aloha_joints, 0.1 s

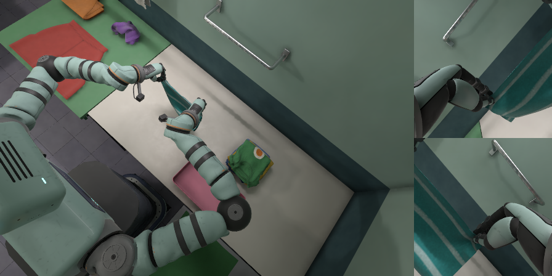R joints 94 53 -78 114 62 -85 110, 573 -67 262, 34 4 -94, 93 13 34, 0, tips 12 30 104, 18 39 104, 4 39 105. L joints 64 51 -42 116 60 -95 87, 575 127 262, 34 -5 -94, -93 13 -34, 0, tips 14 -30 104, 18 -41 105, 4 -38 105. Torso joints 225. Base. Camera 266 -272 1037, 29 13 -95, 65 -75 10
[1.123, 0.884, -0.725, 2.032, 1.040, -1.665, 1.524, 0.00, 0.014, -0.030, 0.104, 0.018, -0.041, 0.105, 0.004, -0.038, 0.105, 1.643, 0.932, -1.355, 1.984, 1.074, -1.484, 1.920, 0.00, 0.012, 0.030, 0.104, 0.018, 0.039, 0.104, 0.004, 0.039, 0.105, 0.225, 0.000, 0.000, 0.000]

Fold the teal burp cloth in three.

[1.122, 0.885, -0.725, 2.032, 1.040, -1.664, 1.523, 0.00, 0.018, -0.066, 0.084, 0.014, -0.016, 0.090, 0.005, -0.026, 0.097, 1.643, 0.933, -1.355, 1.985, 1.073, -1.483, 1.919, 0.00, 0.018, 0.066, 0.083, 0.014, 0.016, 0.089, 0.005, 0.028, 0.098, 0.225, 0.000, 0.000, 0.000]
